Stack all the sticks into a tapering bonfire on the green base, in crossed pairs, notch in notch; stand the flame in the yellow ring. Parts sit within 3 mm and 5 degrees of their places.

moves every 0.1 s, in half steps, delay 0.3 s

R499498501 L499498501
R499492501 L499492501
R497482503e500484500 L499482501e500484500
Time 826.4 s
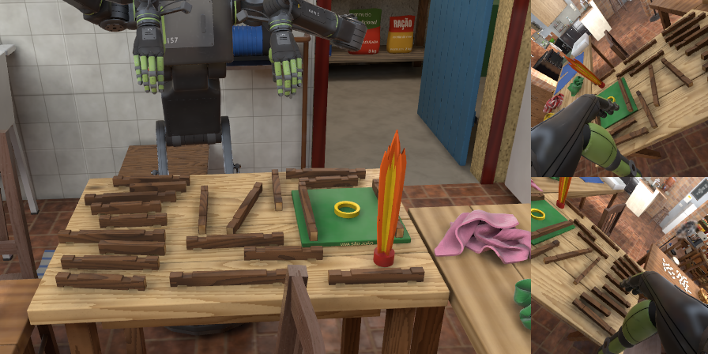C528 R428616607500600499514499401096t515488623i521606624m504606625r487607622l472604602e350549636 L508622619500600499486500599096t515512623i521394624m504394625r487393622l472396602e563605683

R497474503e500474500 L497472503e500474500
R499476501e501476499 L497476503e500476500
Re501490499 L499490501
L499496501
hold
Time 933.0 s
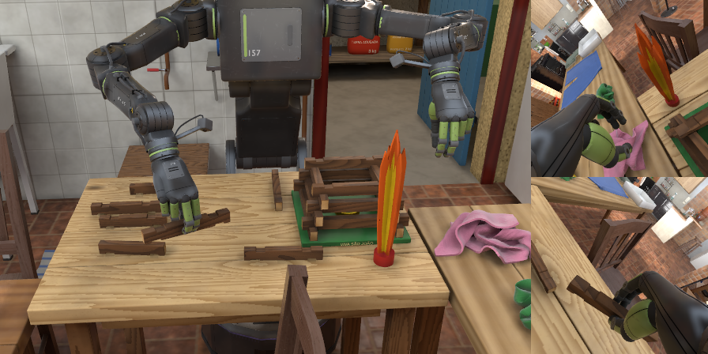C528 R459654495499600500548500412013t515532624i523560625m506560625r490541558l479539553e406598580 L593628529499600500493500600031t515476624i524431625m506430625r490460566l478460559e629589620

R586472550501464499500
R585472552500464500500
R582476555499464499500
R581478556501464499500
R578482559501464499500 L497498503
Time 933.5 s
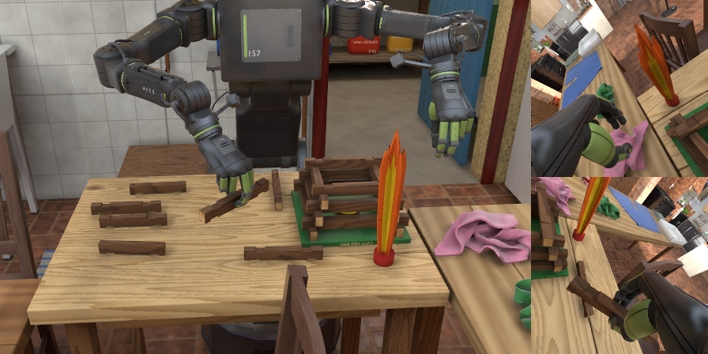C528 R484646508500600501575501434013t515532624i523560625m506560625r490542556l478541551e412596576 L593629529499600500493500600031t515476624i524431625m506430625r490460566l478460559e629589620

R578482562500462500500e540494485
R576486565500464500500
R576488568501464499500
R573496571501464499500
R570500571501464499500
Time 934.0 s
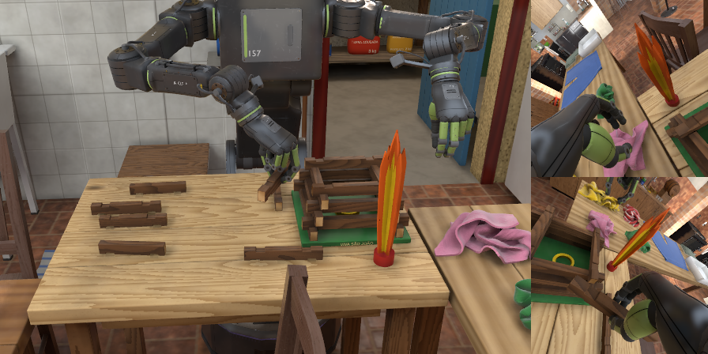C528 R507641523499600501593501463013t515532624i523560625m506560625r490542556l478541551e421595572 L593629529499600500493500600031t515476624i524431625m506430625r490460566l478460559e629589620

R559508566500470500500
R547514555500476500500
R531520541500482500500
R516522525501490499500e517510499
R505514510
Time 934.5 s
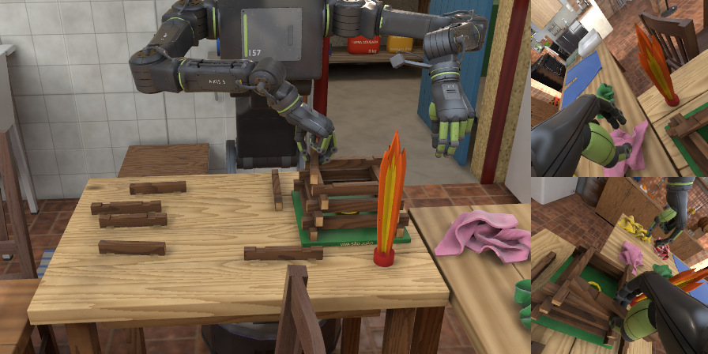C528 R527641541499600501600501495013t515532624i523560625m506560625r490542556l478541551e434597569 L593629529499600500493500600031t515476624i524431625m506430625r490460566l478460559e629589620

hold
R497498503499500499500
hold
R497498503500500500500
hold
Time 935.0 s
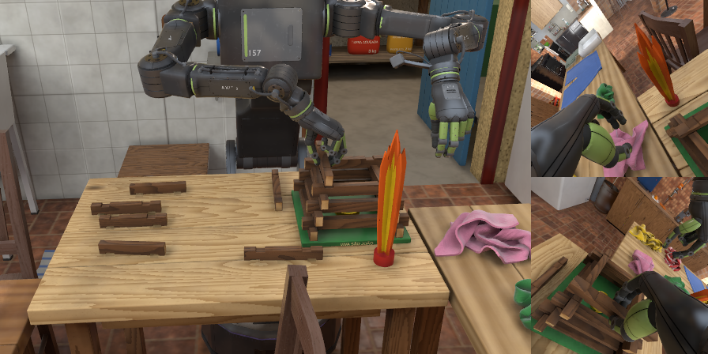C528 R531646547499600502600501504013t515532624i523560625m506560625r490542556l478541551e437599569 L593629529499600500493500600031t515476624i524431625m506430625r490460566l478460559e629589620

R499504501497498500500
R500510500497496500500
R499514501
R499512501
R497510503
R497508503
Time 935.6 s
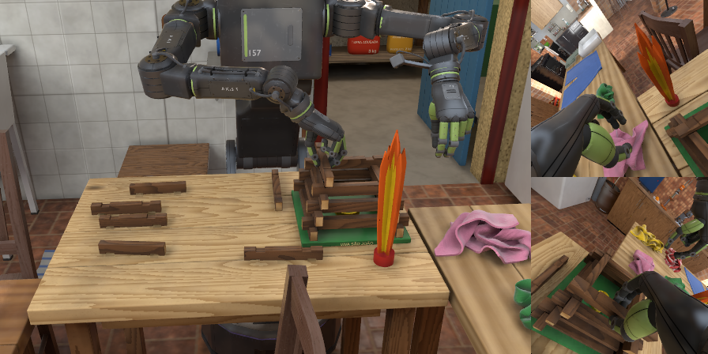C528 R532647547499600500600501506013t515532624i523560625m506560625r490542556l478541551e438600569 L593629529499600500493500600031t515476624i524431625m506430625r490460566l478460559e629589620

R496506502
hold
hold
Rt501512497i499494498m500495498r500501499l500501500
R499500501t500504499i500498499m500498499r500501500l500501500
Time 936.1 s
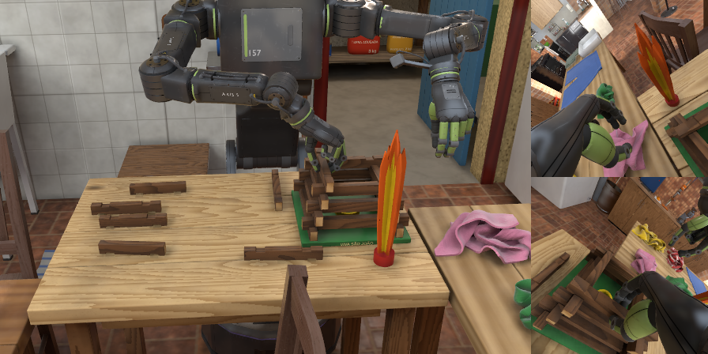C528 R532650547499600500600501506013t515532624i523560625m506560625r490542556l478541551e438602569 L593629529499600500493500600031t515476624i524431625m506430625r490460566l478460559e629589620

Rt500499500i500501500m500501500r500499500l500499500
Rt500497500i500503500m500503500r500499500l500499500
R497498503t500495500i500505500m500505500
R497492503t500498500i500503500r500499502l501500501
R499474501t500496500i500506500m500506500l500500503
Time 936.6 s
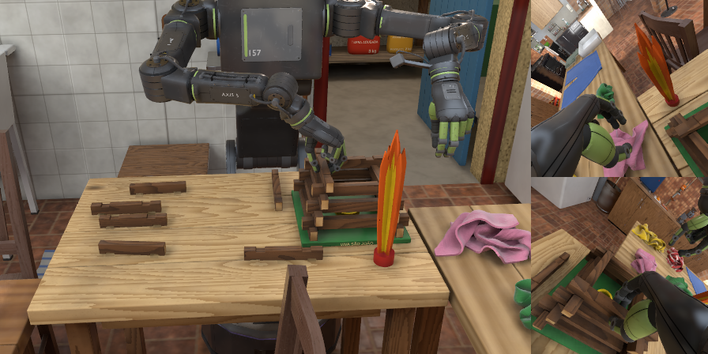C528 R532650547499600500600501506016t515530624i523561625m506561625r490542556l478541551e438602569 L593629529499600500493500600031t515476624i524431625m506430625r490460566l478460559e629589620

R493456502r500499505l501499503
R469450507m500504500l501499506
R441456515
R419478527r500501504
R409504542l500500502e412502526
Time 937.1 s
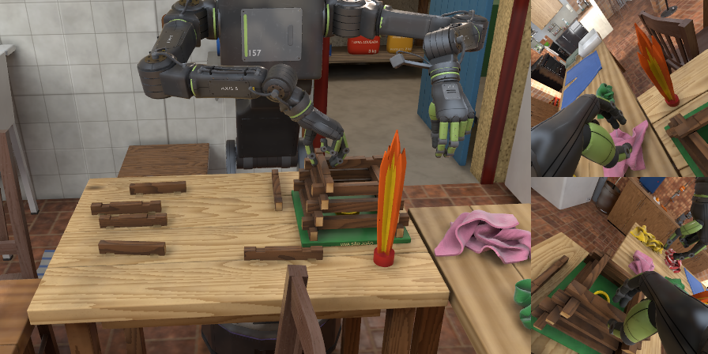C528 R531645547499600500600501506028t515525624i523568625m506568625r490540560l478540554e437600569 L593629529499600500493500600031t515476624i524431625m506430625r490460566l478460559e629589620

R415526558r500501503e414510533
R432540570500502500500r500500502e424518537
R449550578l500499501e438522536
R465554581501502501500r500499501
R479558583
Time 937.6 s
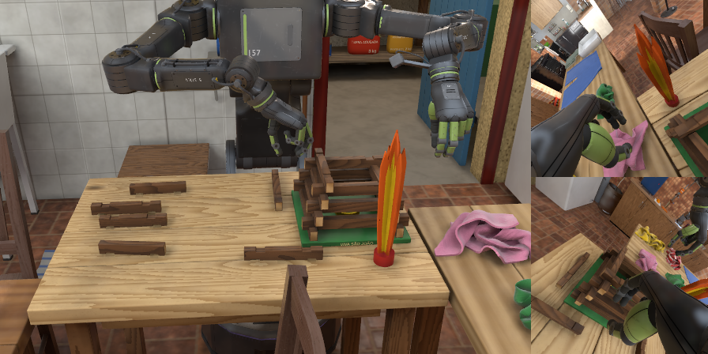C528 R509644557500600499600500506029t515525624i523569625m506570625r490541565l479540559e416599575 L592628529499600500493500600031t515476624i524431625m506430625r490460566l478460559e629589620

R490562583
R500558572500502500500
R505552558
R506542538
R504534522
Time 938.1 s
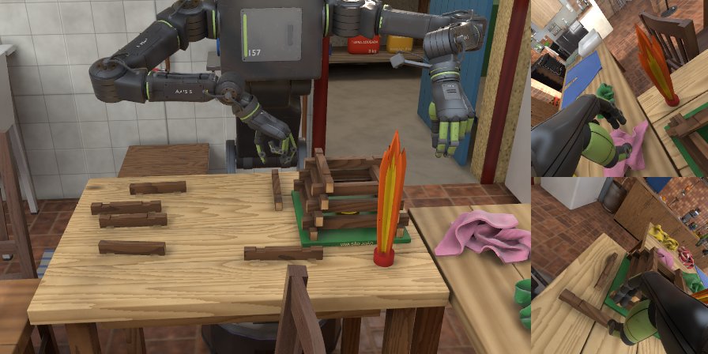C528 R503661579499600500600501504029t515525624i523569625m506570625r490540566l478539560e405607583 L593629529499600500493500600031t515476624i524431625m506430625r490460566l478460559e629589620

R500518508
hold
hold
hold
hold
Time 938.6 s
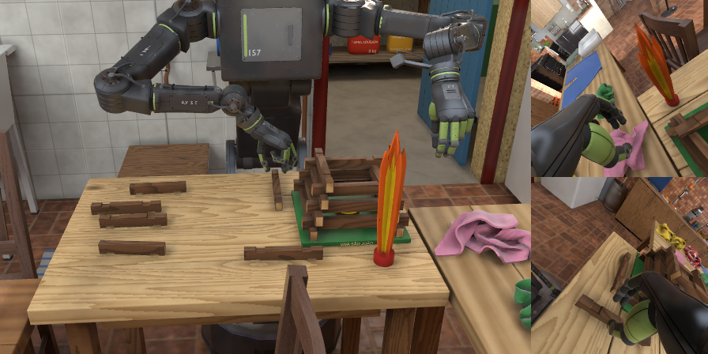C528 R504670586499600500600501503029t515525624i523569625m506570625r490540566l478539560e406614585 L593629529499600500493500600031t515476624i524431625m506430625r490460566l478460559e629589620

hold
R496498502
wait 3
R500520503
R501540501
R500544503
R499536501t500505500i501496500m500495500
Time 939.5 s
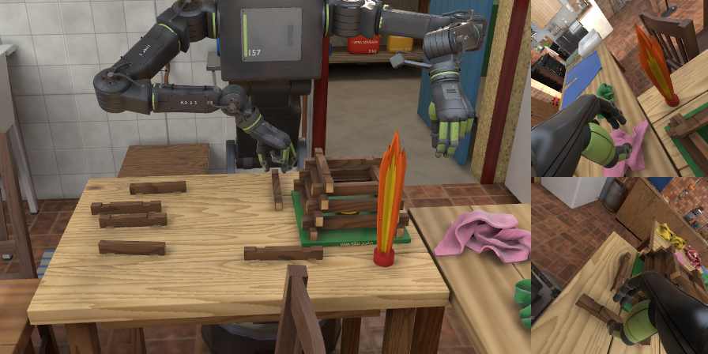C528 R504670586499600499600501503029t515525624i523569625m506570625r490540566l478539560e405614586 L593629529499600500493500600031t515476624i524431625m506430625r490460566l478460559e629589620

R499526501t500502500i501499500m500499500
R499514501t500506499i500498499m500498499r500500499l501501499
R499506501t500504500i500496500m500496500r500500501l501500500
Rt500506501i500494501
Rt500501501i500492501m500497501r500500501
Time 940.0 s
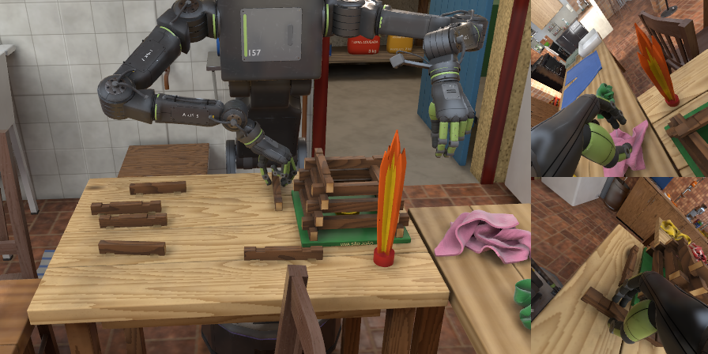C528 R504680586499600500600501504024t515527624i524567625m506567625r490540566l478539560e407619587 L593629529499600500493500600031t515476624i524431625m506430625r490460566l478460559e629589620

Rt500503500i500496500m500496500
Rt500499499i500500499m500495500
R497494503t500503499i499497499m500499500
R497480503t501510497i499493498m500498498r500500498l500501498
R499462499t502517495i498491498m500496497r500500497l500500497
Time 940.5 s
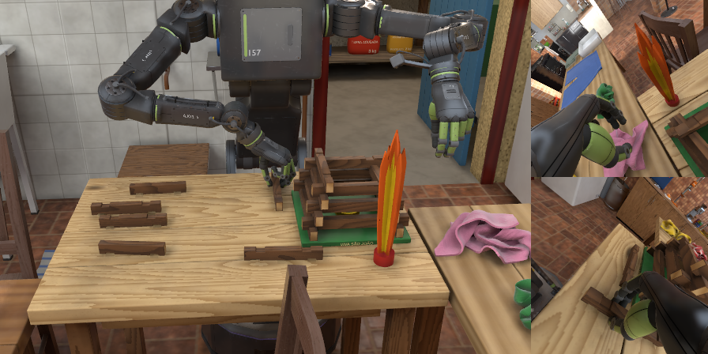C528 R504681586499600500600501503016t515531625i524561626m506562625r490540566l479539560e407620588 L593629529499600500493500600031t515476624i524431625m506430625r490460566l478460559e629589620

R497440489t502518494i498490497m500494497e496462483
R494424476t502517495r500500497l501500497
R501412463r500500497
R512412457l501501497
R524412452m499493497r500500497
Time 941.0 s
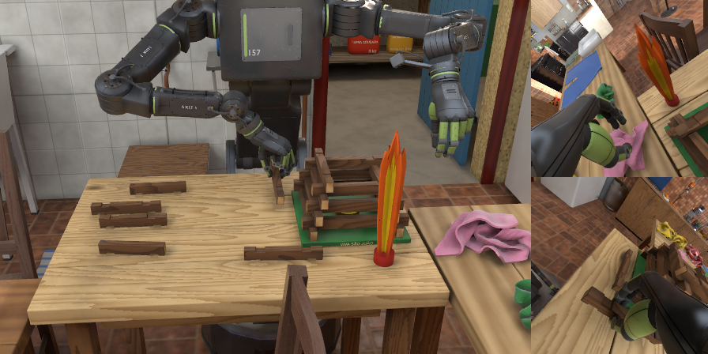C528 R504671584499600500600501503013t515533624i523560626m507562625r490540564l479539557e406616586 L593629529499600500493500600031t515476624i524431625m506430625r490460566l478460559e629589620

R533418451
R544424451503498500500r499500497l500500498
R553430450
R564442453
R574450456r500501498l500501499e578468467
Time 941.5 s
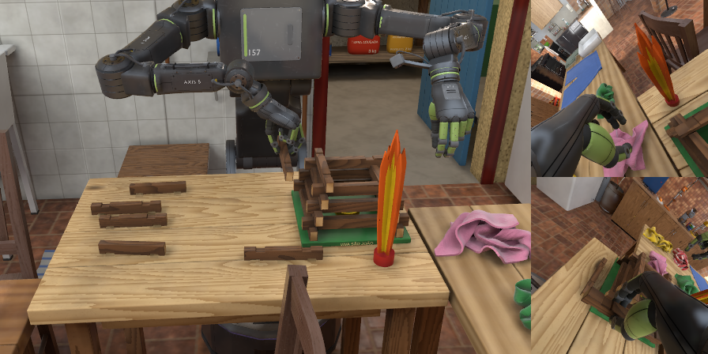C528 R510648571499600500600501503013t514533624i523560626m506561625r491540560l480540554e411603578 L593629529499600500493500600031t515476624i524431625m506430625r490460566l478460559e629589620

R583458461
R589470467
R593482474r500502499l500501499
R595494481
R593508489
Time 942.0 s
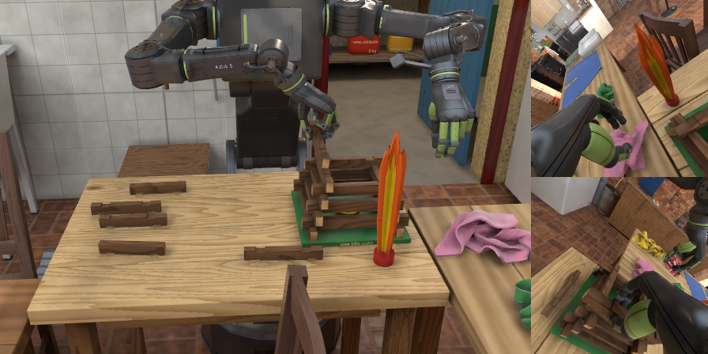C528 R531634559499600502600501504013t514533624i523560626m506561625r490541557l479541552e431594569 L593629529499600500493500600031t515476624i524431625m506430625r490460566l478460559e629589620

R589524497e591496506
R572540503e573492509
R550546507e553508510
R524544506e530522508
R507536504e514520505
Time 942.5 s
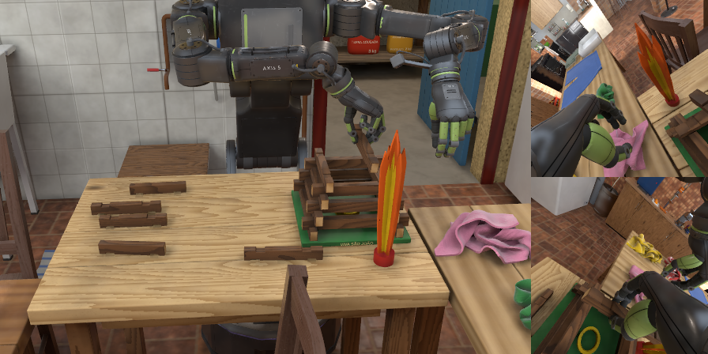C528 R556637555499600502600501504013t514533624i523560626m506561625r490542556l478542551e458593568 L593629529499600500493500600031t515476624i524431625m506430625r490460566l478460559e629589620

R500520503
hold
hold
hold
hold
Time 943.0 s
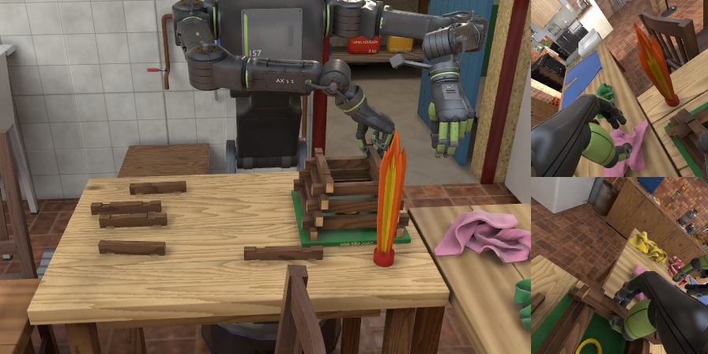C528 R562646555499600501600501504013t515533624i523560626m506561625r490542556l478542551e465596570 L593629529499600500493500600031t515476624i524431625m506430625r490460566l478460559e629589620

R496494502
R496492502497500500500
R497498503490502499500
R499510504484504497500
R499514504489504498500t503516495i499489496m500494498
R499512504496502499500
R500510503
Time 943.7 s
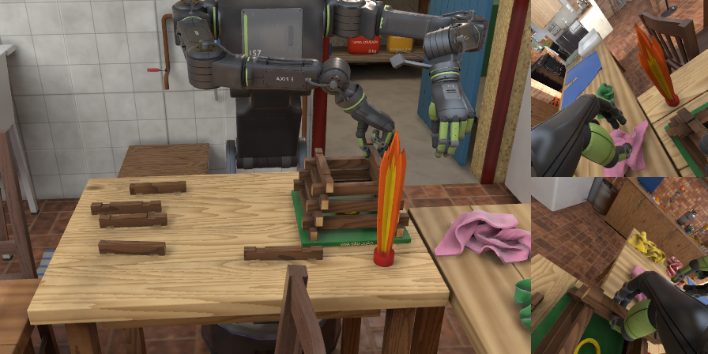C528 R562646555499600498600501504013t514533624i523560626m506561625r490542556l478542551e464595569 L593629529499600500493500600031t515476624i524431625m506430625r490460566l478460559e629589620

R497510503
hold
hold
R497502503t502512496i498492497m499496498
Rt501504499i499497499m500498499
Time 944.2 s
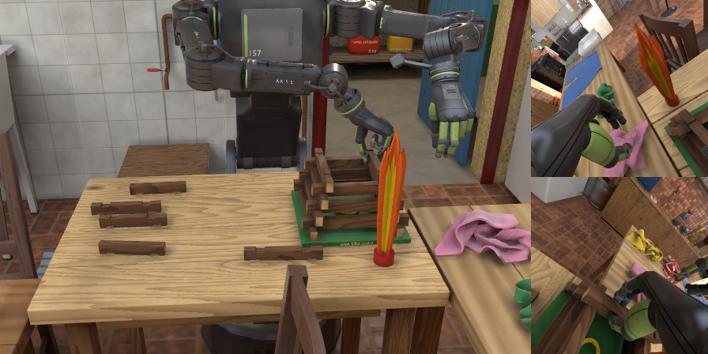C528 R562649555501600493600500502013t515532624i524560625m506561625r490542556l478542551e463596569 L593629529499600500493500600031t515476624i524431625m506430625r490460566l478460559e629589620

R496502502t500499500i500501500m500501500
Rt500497500i500503500m500504500
Rt500496500i500505500m500506500
R499492501t500499500m500502500r500499502l500499501
R499474501t500495500i500507500m500505500r500498503l501498502
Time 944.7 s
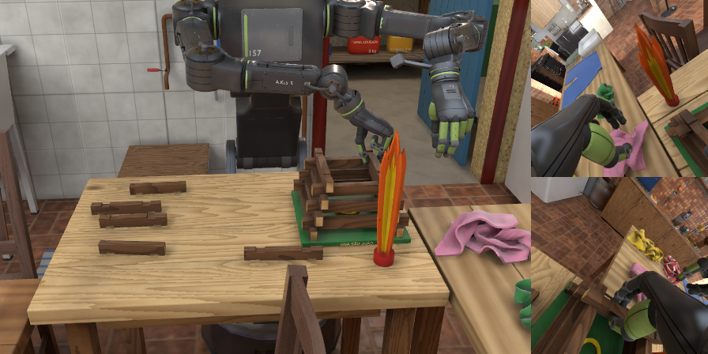C528 R562650555500600493600500502016t515531624i524561626m506562625r490542556l478542551e463596569 L593629529499600500493500600031t515476624i524431625m506430625r490460566l478460559e629589620

R492456503500498500500m500503501r500498506l500498505
R462452504500490500500r500500504l500500504
R429458504500480500500r500500503l500499503
R402470501501472499500r500500502l500500502e419498492
R388486502503466500500r500500502e411506498
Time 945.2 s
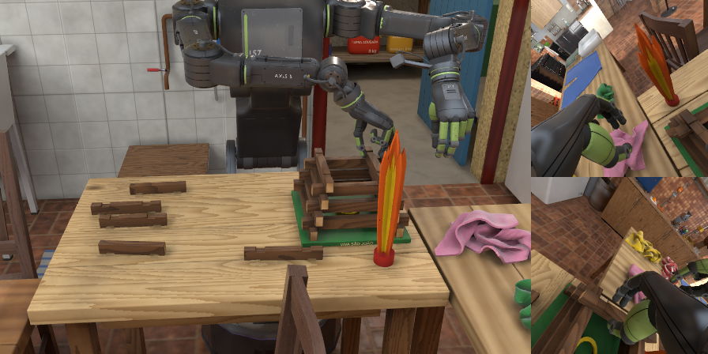C528 R561644556501600493600500503028t515525624i524569625m506569625r490540560l478539554e463594569 L593629529499600500493500600031t515476624i524431625m506430625r490460566l478460559e629589620

R385496502501466501500r500500502l501500502
R387502503501466501500r500500502l501499502
R387506503503466503500r500500502l500500502
R384508504503464503500l500500502
R384512504501464501500r500500501e430512521
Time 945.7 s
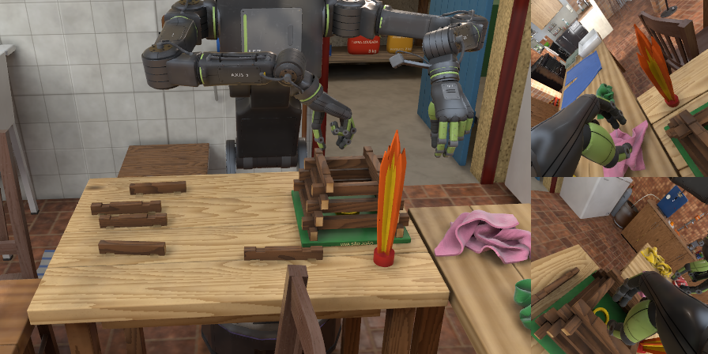C528 R534639556502600494595500530030t515524624i524570625m506569626r490541564l479539558e441594568 L592629529499600500493500600031t515476624i524431625m506430625r490460566l478460559e629589620

R385514502501466501500e433508523
R385516502503466503500e440508525
R385518502503466503500e445508526
R387518503501466501500e446504527
R387520503501466501500
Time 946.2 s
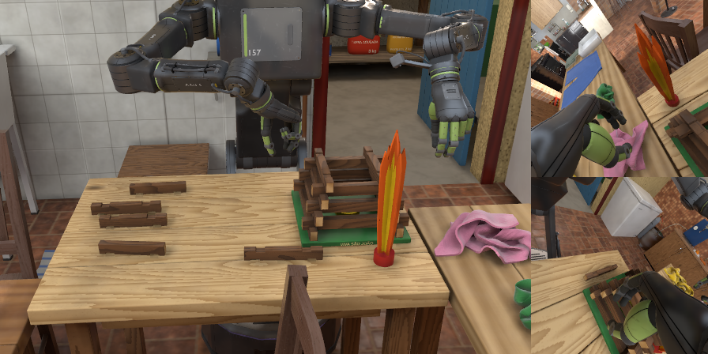C528 R503642556503600496581500559030t515524624i524570625m506569626r490540566l479539560e420598573 L593629529499600500493500600031t515476624i524431625m506430625r490460566l478460559e629589620

R388522502502466504500
R387522501502466504500
R385524502501466501500
R387526503501466501500e465498527
R388526502500466503500e467490524
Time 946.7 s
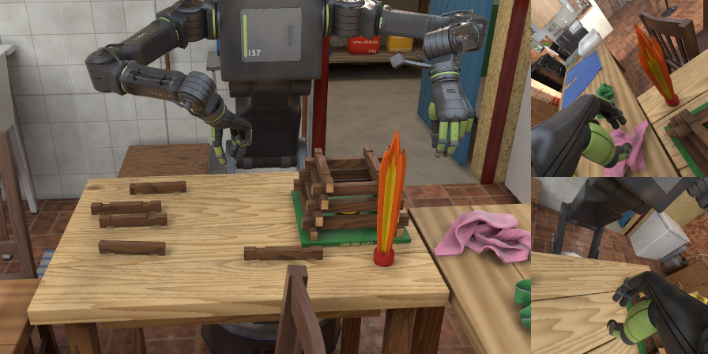C528 R473648556502600498558500581030t515524624i524570625m506569626r490540566l479539560e405600581 L593629529499600500493500600031t515476624i524431625m506430625r490460566l478460559e629589620

R390528503500466503500
R391530502500466503500
R393530503500468503500
R393534503500468503500
R397536501500468503500
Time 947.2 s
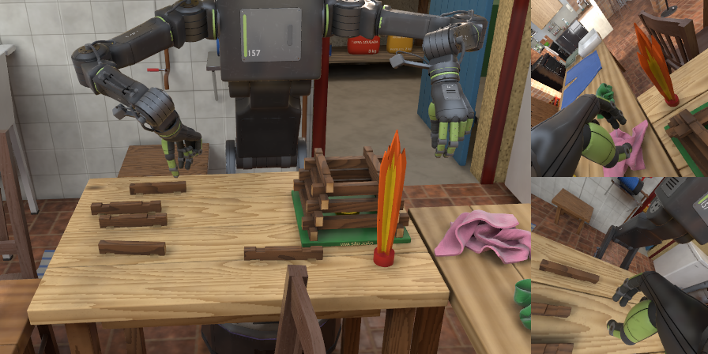C528 R442655557502600500529500596030t515524624i524570625m506569626r490540566l479539560e394599589 L593629529499600500493500600031t515476624i524431625m506430625r490460566l478460559e629589620

R407536502500472503500e485498516
R422536503499476501500e489498512
R446532500499482501500
R469528502499490501500
R487516502499496501500
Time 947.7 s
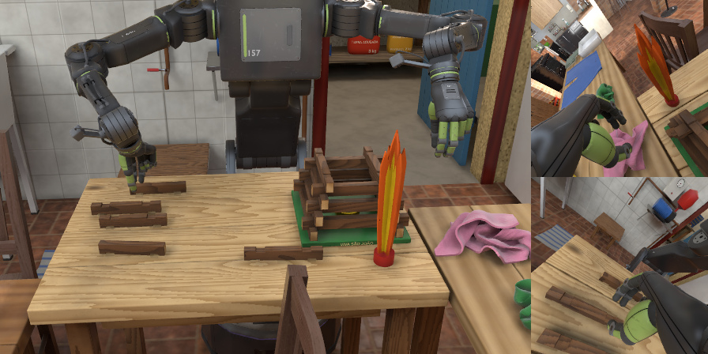C528 R415665557501600501502499600030t515524624i524570625m506569626r490540566l479539560e388600595 L592628529499600500493500600031t515476624i524431625m506430625r490460566l478460559e629589620

hold
R500498503
hold
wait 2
R501498501
hold
